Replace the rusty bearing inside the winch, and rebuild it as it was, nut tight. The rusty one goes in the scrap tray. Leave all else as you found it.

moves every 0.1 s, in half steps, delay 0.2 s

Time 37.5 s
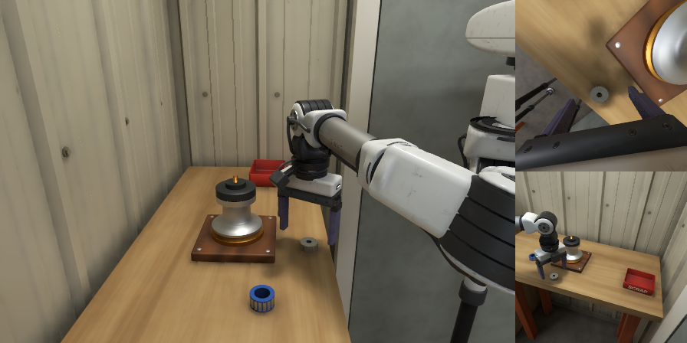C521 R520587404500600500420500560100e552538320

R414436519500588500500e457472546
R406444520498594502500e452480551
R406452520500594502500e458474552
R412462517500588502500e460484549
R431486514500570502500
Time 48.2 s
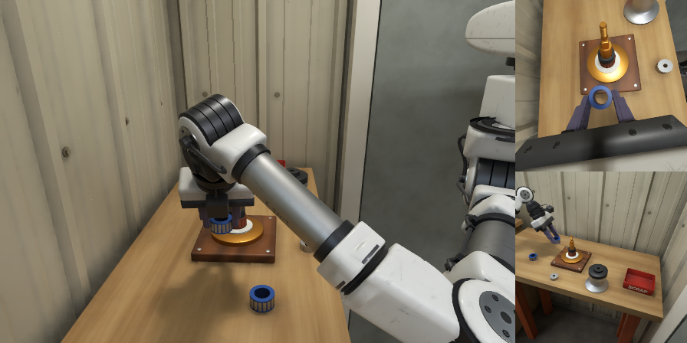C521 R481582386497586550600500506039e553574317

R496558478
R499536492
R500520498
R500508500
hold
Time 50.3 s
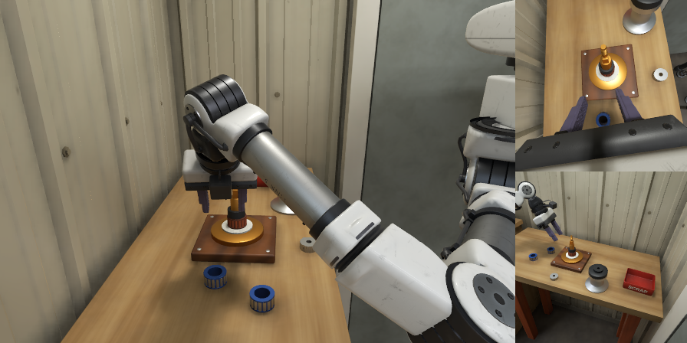C521 R484570399497587550600500506052e547564321

R512504561
R506534535
R503558516
R501564504
R500554500
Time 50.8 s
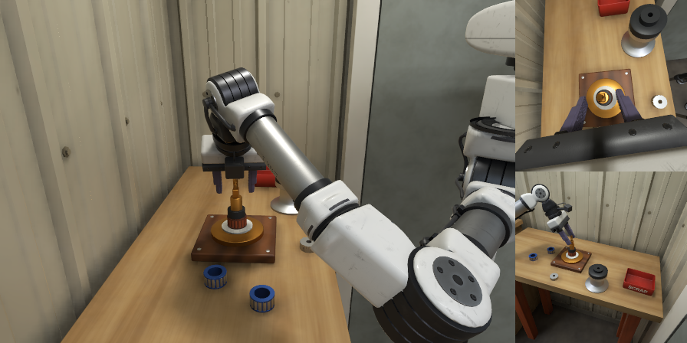C521 R487572412497587550600500506052e542565325

R500536500
R500520498
hold
hold
hold
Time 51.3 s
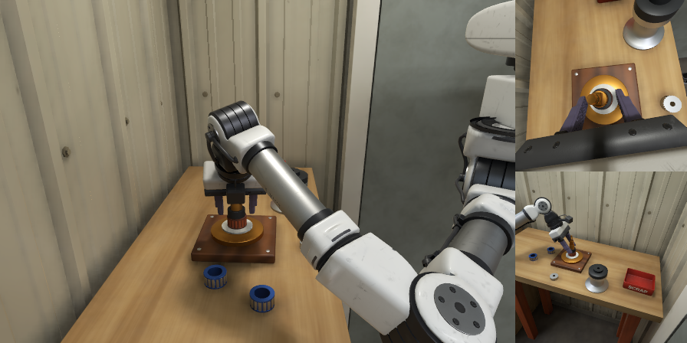C521 R487583413497586550600500506052e544572324

hold
R500500500500500500460
R500500500500500500460
R500500500500500500460
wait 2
R500500500500500500462
R500498500
R500484500
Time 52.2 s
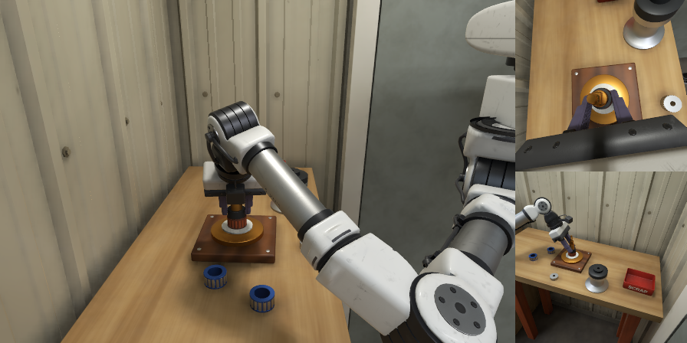C521 R487583412497586550600500506035e544572324

R500466500
R500438500
R502414502
R502398502
R504396499
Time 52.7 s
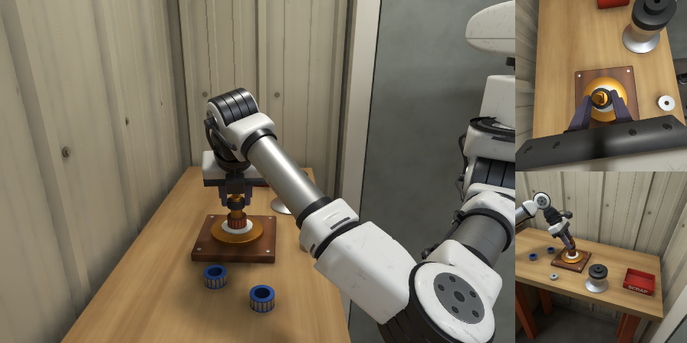C521 R487573412497586550600500506035e542564325

R512416490
R523448480
R534496464
R543538454
R550566447
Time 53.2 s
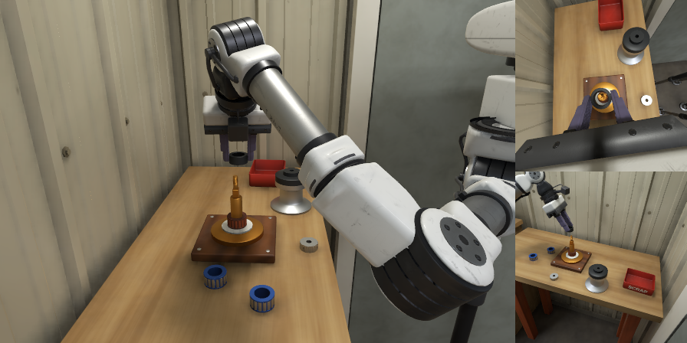C521 R490553409497587550600500506035e543555324

R551576445
R551580445
R551580445
R551580445e591548462
R552580447498500498500e598542465
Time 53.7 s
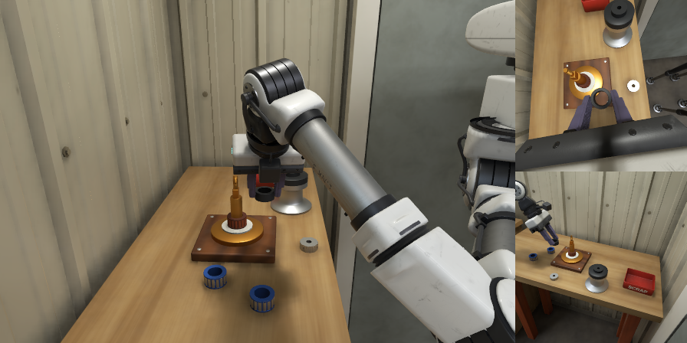C521 R504571395496586551600501506035e561573312

R552576447e590552479
R546574451e582562490
R532566464
R517554481
R507538493
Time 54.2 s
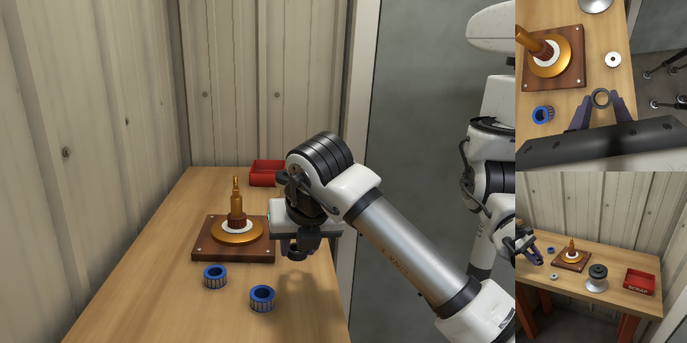C521 R516590382497586550600500506035e581585307

R502520498
R500506500
hold
hold
R498506500500500500520
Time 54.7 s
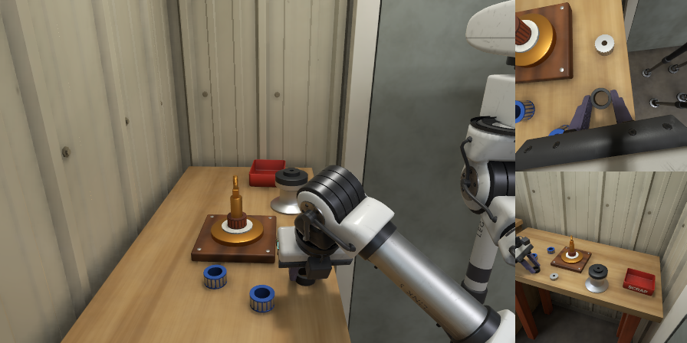C521 R518598380497586551600500506035e587591308

R498504500
hold
R500500500
R500486500
R498464502
R495434505
R488410512
R472406529
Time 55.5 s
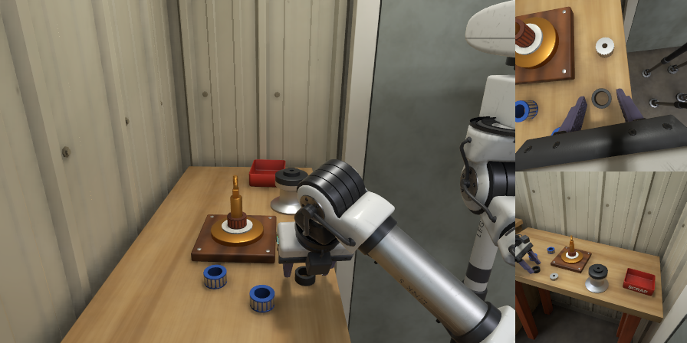C521 R518593380497586550600500506055e584585307

R457412548
R442430563
R433446570
R428454575
R428458575
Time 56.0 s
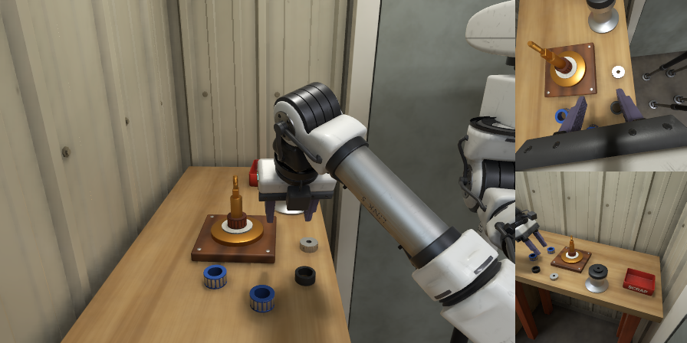C521 R509572389497587550600500506055e568569309

R431472573
R438490565
R451524547500500502500
R468556528
R484578513
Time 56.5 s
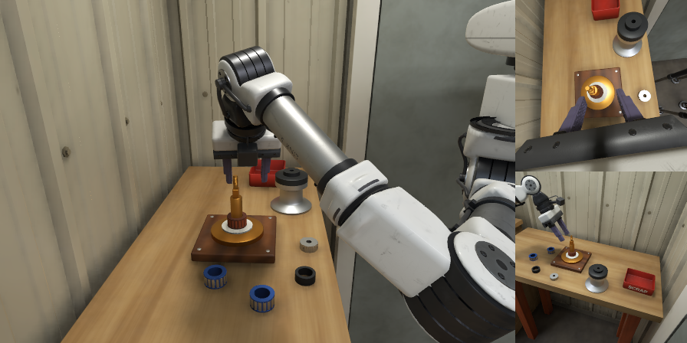C521 R490564410497587550600500506055e544557323

R494584503
R500578500
R502566498
R500542498
R500522498
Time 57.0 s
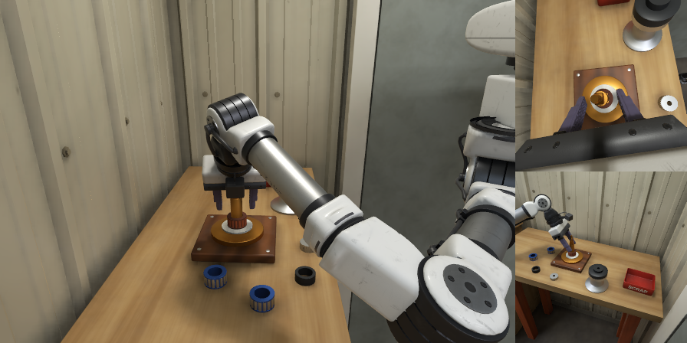C521 R487582413497587550600500506055e545567322

R500508500
hold
hold
R500500500500500500460
R500500500500500500460
R500500500500500500460
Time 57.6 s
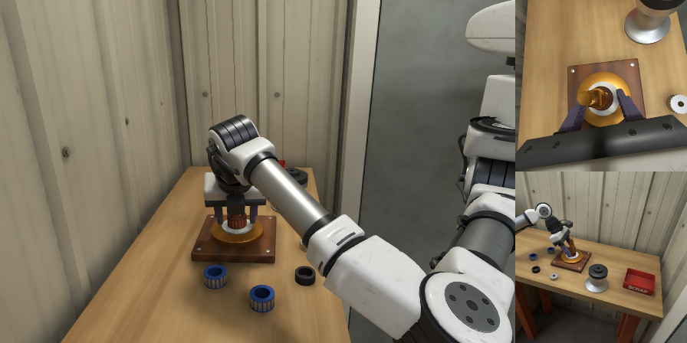C521 R487588412497587550600500506055e546571322

hold
R500500500500500500460
hold
R500498500
R500486500
R500468500
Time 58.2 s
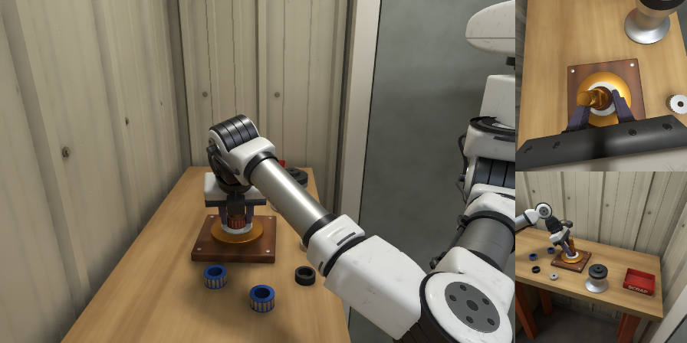C521 R487588412497587550600500506039e546571322

R500440502
R500416502
R500400502
R502394502
R503394504
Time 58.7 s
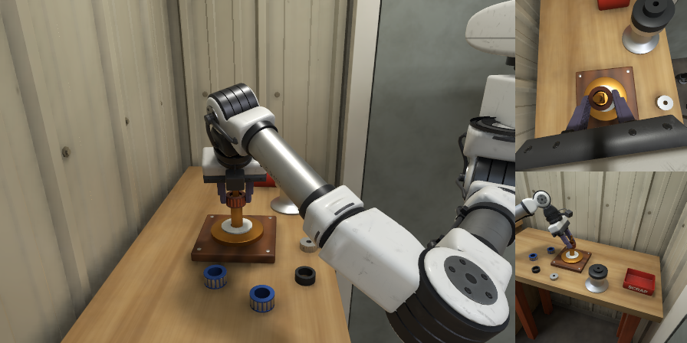C521 R487571412497587550600500506039e543560324

R504400510500498500500
R505420528500492500500
R508446547502484500500
R510482569502476500500
R514512585500470500500
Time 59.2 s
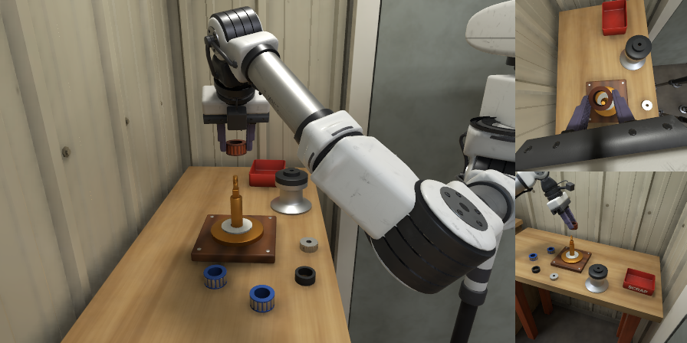C521 R488548418494587549599500512039e540544329

R516532595500468500500
R517538597500468500500e477480532
R517540597502468500500
R517542597502466500500
R517542597500466500500
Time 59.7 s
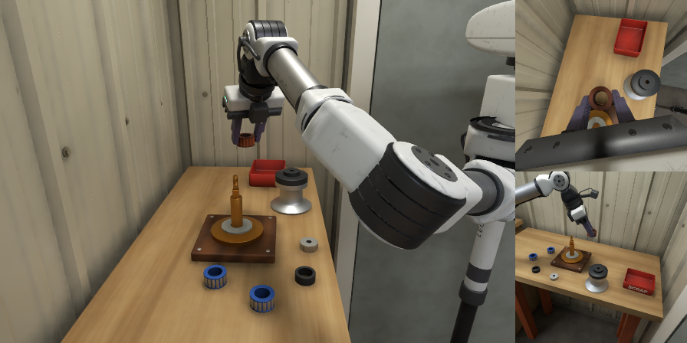C521 R492555442480587546592500540039e535537337

R517540597500468502500
R517540597500468502500e467466579
R516540595502466500500e455496593
R514540595502466500500e456502599
R515540597500468500500e458508611
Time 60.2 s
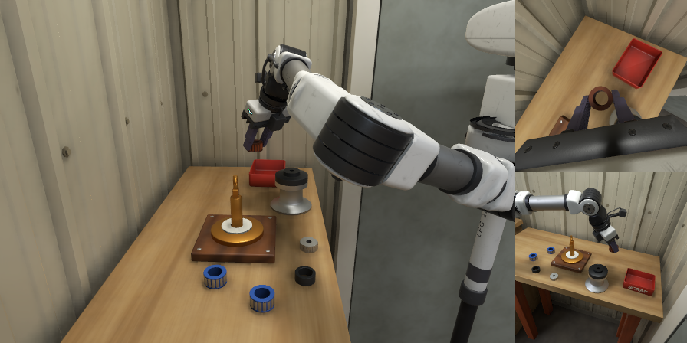C521 R497566468467587537575500566039e526529357

R517538597500468500500e463514618
R516538595500466500500e474510620
R515536587500468500500
R515534575502474502500
R510536547502484502500
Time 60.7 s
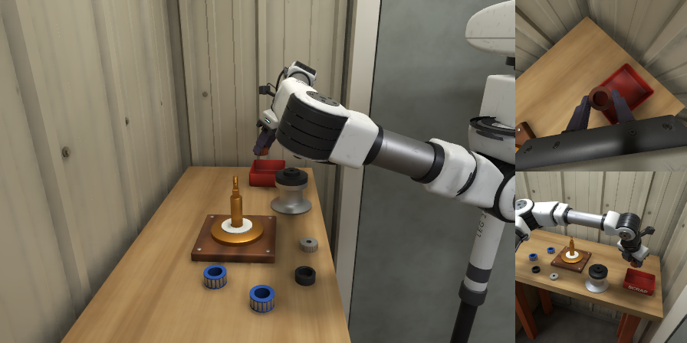C521 R501577493458587525552500585039e518531388

R504536522500492500500
R499528506
R500518502
hold
hold
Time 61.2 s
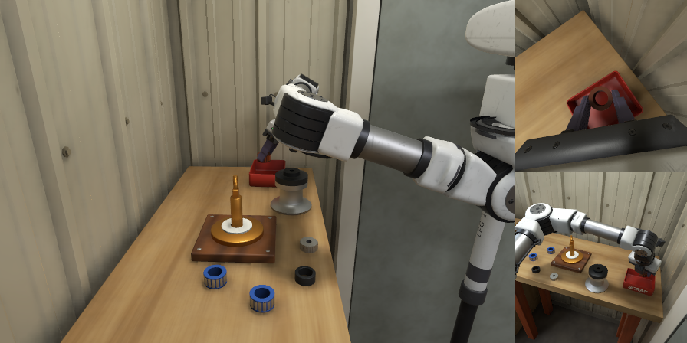C521 R503585500455587522545500589039e517533397

hold
R505500495500488500500
R510504490500478500500
R510518488500476500500
R509536490500480500500
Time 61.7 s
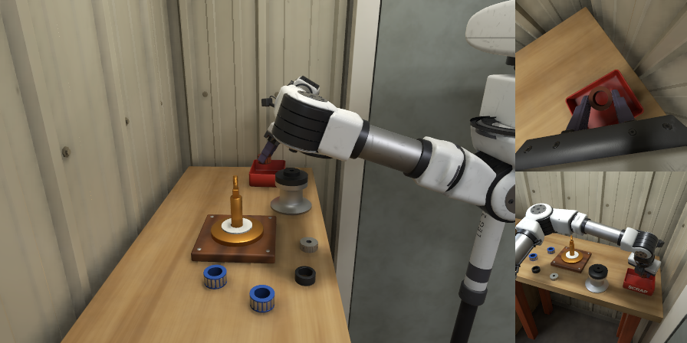C521 R503585499454587520540500592039e517533397

R505546493
R502548498500496500500
R500534500
R500518500
R500506500
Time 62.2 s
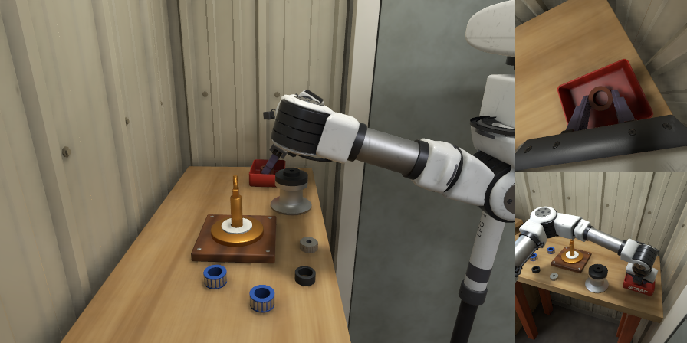C521 R505595497452587514528500596039e517535400

hold
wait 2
R500500500
R500504500
R500506500
R500500500
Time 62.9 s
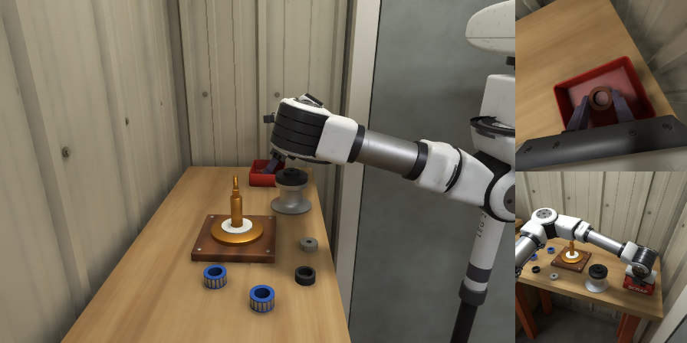C521 R505597498452587514529500596039e516536400

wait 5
R500498500500500500515
hold
R500496500
R500494500
R500482500
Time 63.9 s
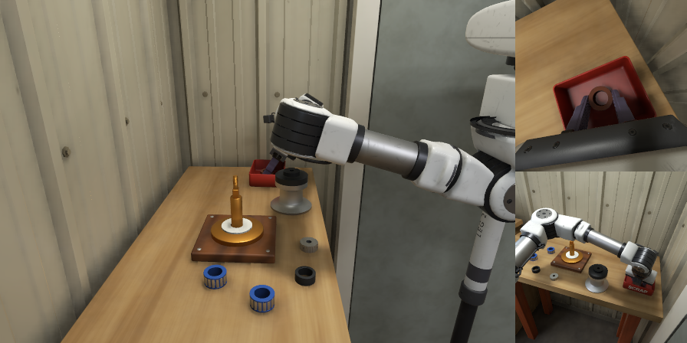C521 R505597498452587514529500596039e516536400

R500466498
R501438492500502500500
R501414482500506500500
R501414457500512500500e503484445
R498428429500518500500e498508415
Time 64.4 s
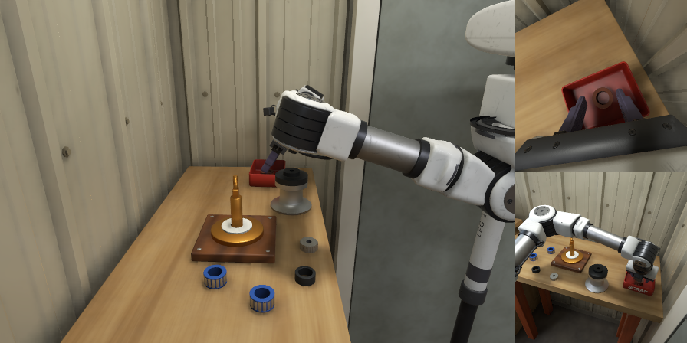C521 R505589497452587514529500596054e517533399

R494452408500524500500e501516388
R494470395500528500500
R495480389498528500500
R495482389498528500500
R495482389500530500500
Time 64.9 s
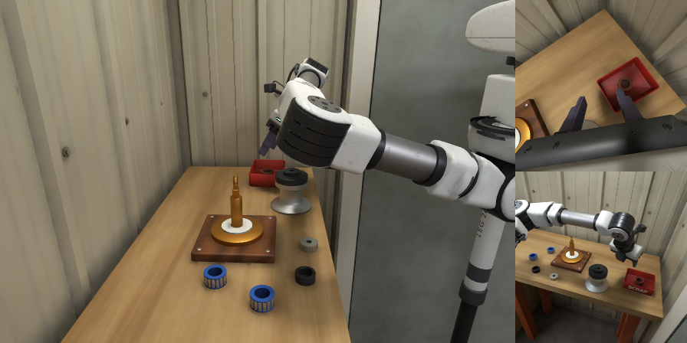C521 R504571475456586524548500588054e520533368

R495484389500530498500e554530375
R497484389500528498500e560534386
R497482389498528500500
R495482389498530500500
R495482389500530498500
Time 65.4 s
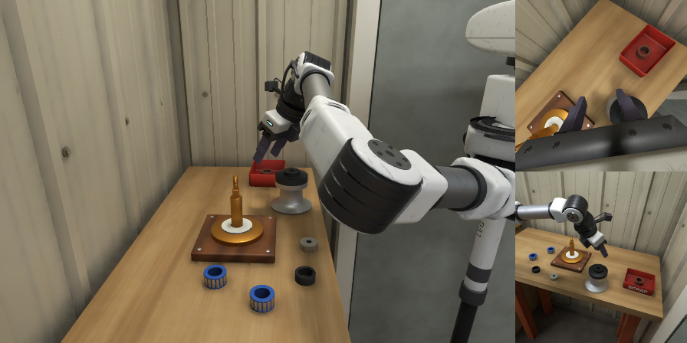C521 R503566445464586535570500572054e534543336

R495482389500528498500
R496482391500528500500
R496482391498530500500
R495482389498530500500e545544466
R495482389498528498500
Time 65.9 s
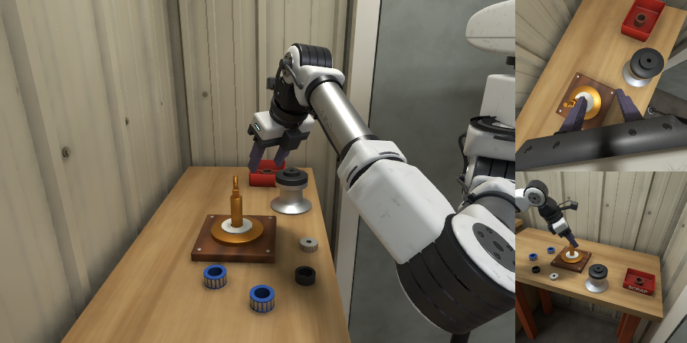C521 R501561415475586544586500550054e551557318

R495482389500528498500
R496482391500530500500e550490471
R496484391498530500500
R496492393498528500500
R495506401498526500500
